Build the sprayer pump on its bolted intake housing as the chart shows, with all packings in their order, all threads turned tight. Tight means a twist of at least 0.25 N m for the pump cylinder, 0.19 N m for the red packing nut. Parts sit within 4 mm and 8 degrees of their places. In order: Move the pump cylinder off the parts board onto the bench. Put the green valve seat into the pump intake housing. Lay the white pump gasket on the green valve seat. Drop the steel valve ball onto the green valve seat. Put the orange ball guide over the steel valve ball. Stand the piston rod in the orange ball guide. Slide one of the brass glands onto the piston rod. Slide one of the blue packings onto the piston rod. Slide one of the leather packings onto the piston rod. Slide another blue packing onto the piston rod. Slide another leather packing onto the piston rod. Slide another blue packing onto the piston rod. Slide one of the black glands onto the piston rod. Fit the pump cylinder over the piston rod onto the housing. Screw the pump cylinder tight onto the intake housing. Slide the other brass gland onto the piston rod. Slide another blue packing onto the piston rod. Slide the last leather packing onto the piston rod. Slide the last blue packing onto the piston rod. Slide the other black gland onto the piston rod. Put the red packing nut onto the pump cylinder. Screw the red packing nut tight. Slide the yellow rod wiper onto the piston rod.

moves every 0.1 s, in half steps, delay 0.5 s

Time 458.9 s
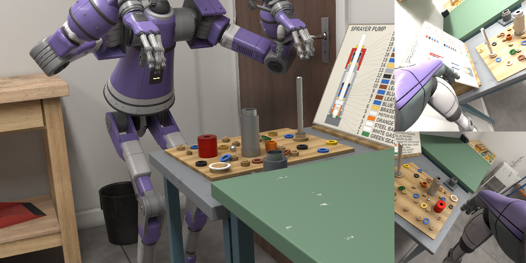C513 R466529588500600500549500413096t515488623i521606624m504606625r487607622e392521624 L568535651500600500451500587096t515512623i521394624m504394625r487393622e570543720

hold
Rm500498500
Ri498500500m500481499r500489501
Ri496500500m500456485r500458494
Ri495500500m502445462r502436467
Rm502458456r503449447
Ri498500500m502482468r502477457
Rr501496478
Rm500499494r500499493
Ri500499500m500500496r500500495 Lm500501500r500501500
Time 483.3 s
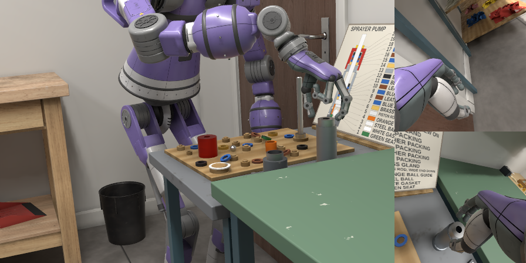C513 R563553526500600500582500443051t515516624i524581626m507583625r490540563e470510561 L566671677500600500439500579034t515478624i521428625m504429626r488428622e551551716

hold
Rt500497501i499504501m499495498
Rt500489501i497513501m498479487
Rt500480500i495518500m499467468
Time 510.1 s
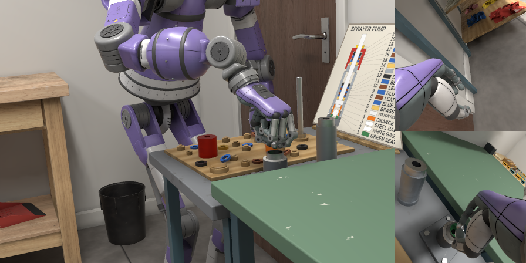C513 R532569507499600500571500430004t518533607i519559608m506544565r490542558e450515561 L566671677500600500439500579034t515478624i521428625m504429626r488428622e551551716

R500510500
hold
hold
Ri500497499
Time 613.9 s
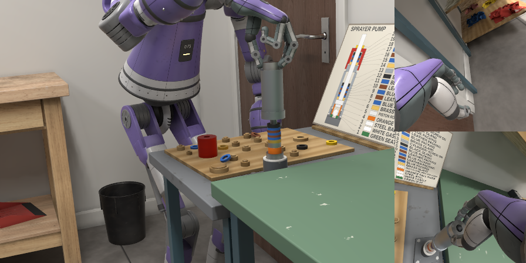C513 R532525508501600500598499478027t515527624i524569625m506568625r490542556e456503556 L566671677500600500439500579034t515478624i521428625m504429626r488428622e551551717

R500508502
R500508502
R500506500
R500506500
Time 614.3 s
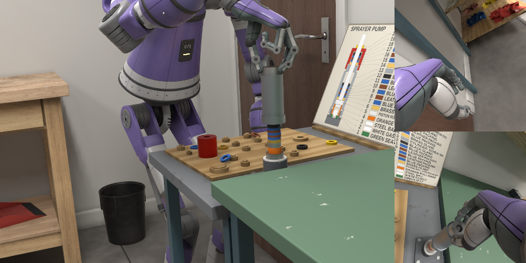C513 R532528508501600500598499478027t515527624i524569625m506568625r490542556e456504556 L566671677500600500439500579034t515478624i521428625m504429626r488428622e551551717

R500506500
R499506502
R500506502
R500508500
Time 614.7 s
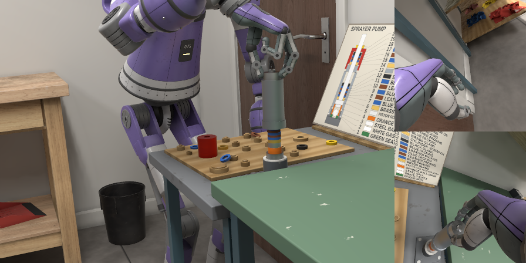C513 R532530508501600500598499478027t515527624i524569625m506568625r490542556e455505556 L566671677500600500439500579034t515478624i521428625m504429626r488428622e551551717

R500508500
R498508500t502530489i497482495m500485495r500501500
R500506502
R500506502
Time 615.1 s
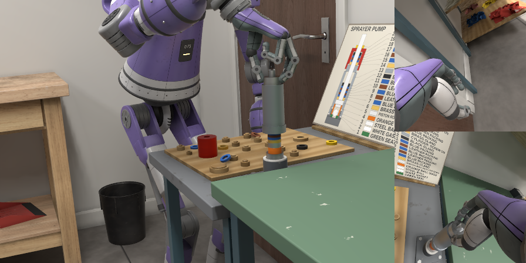C513 R532532508501600500598499478027t515527624i524569625m506568625r490542556e455506557 L566671677500600500439500579034t515478624i521428625m504429626r488428622e551551717

R500506502
R500508500
R500508500
R500508500
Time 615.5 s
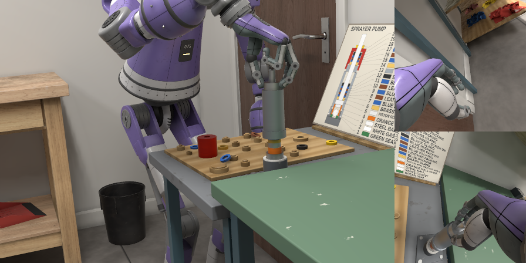C513 R532535508501600500598499478027t515527624i523569626m506568626r490543556e455507557 L566671677500600500439500579034t515478624i521428625m504429626r488428622e551551717

R500506500
R500506500
R499506502e492500502
R499508502e492500502
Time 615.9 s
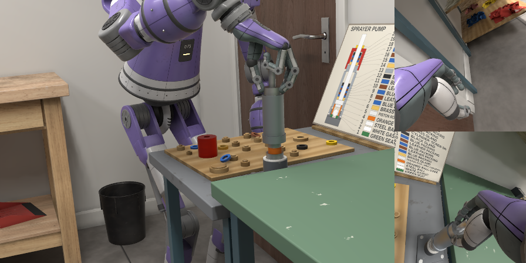C513 R532537508501600500598499478027t515527624i523569626m506568626r490543556e455508558 L566671677500600500439500579034t515478624i521428625m504429626r488428622e551551717

R500506500e499502502
R500506500e499504502
R500504502e496502501
R499504502e496502501
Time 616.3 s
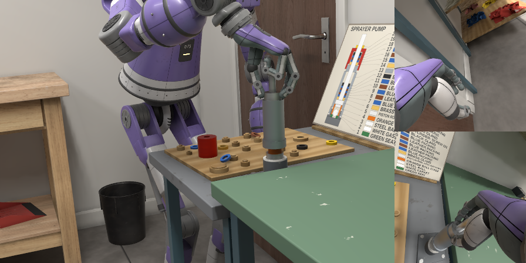C513 R532540508501600500598499478027t515527624i523569626m506568626r490543556e454509558 L566671677500600500439500579034t515478624i521428625m504429626r488428622e551551717

R500504500e499502502
R500504500e499502502
R500504500
R500504500
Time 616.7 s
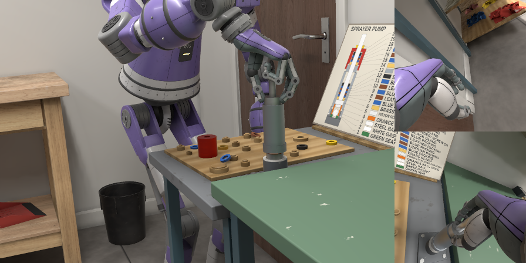C513 R532542508501600500598499478027t515527624i523569626m506568626r490543556e454510558 L566671677500600500439500579034t515478624i521428625m504429626r488428622e551552717

R500506500
R500496500500500500500
hold
hold
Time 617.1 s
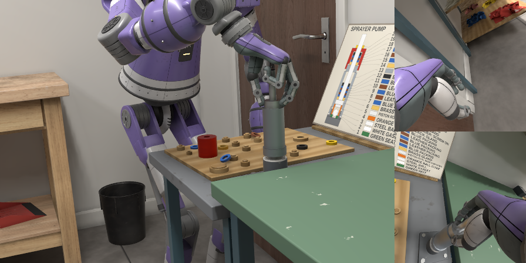C513 R532543508501600500598499478027t515527624i523568626m506568625r490543556e454510558 L566671677500600500439500579034t515478624i521428625m504429626r488428622e551551717

hold
hold
hold
hold
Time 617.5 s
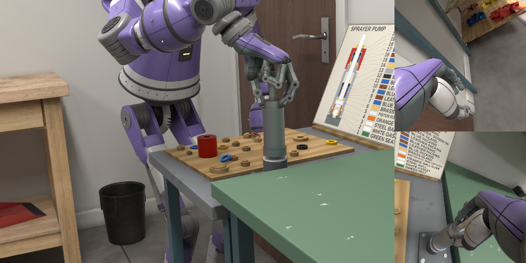C513 R532543508501600500598499478027t515526624i523568626m506568625r490543556e454510558 L566671677500600500439500579034t515478624i521428625m504429626r488428622e551551717

R502498500500508502500
R501498498500518502500
R501498498500530500500
R501498498500546500500
R500498498500572500500
R500500498500598500500
R500500498498610500500
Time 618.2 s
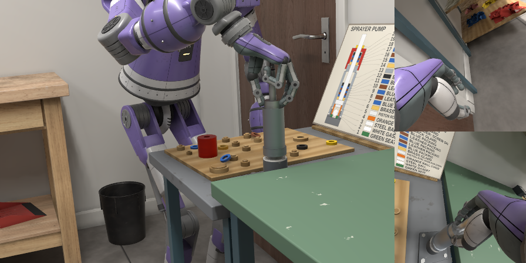C513 R532543508500600500596500473027t514526624i523568625m506568625r490543556e454510558 L566671677500600500439500579034t515478624i521428625m504429626r488428622e551551717

R501498498498616500500
R501498498500616500500
R501498498500620500500t505531488
R500498498500618502500
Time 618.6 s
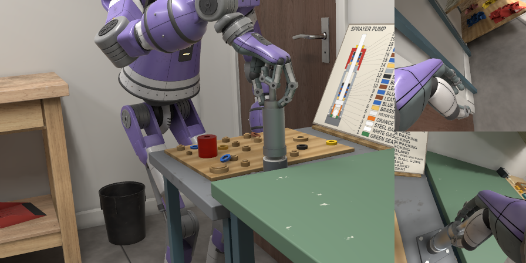C513 R532543508500600501579500439027t514526624i523568625m506567625r490543556e451513560 L566671677500600500439500579034t515478624i521428625m504429626r488428622e551551717

R500498498500616502500e612470520
R500498500499608502500
R500498498499594502500
R500498500500578502500t506533488i498485495
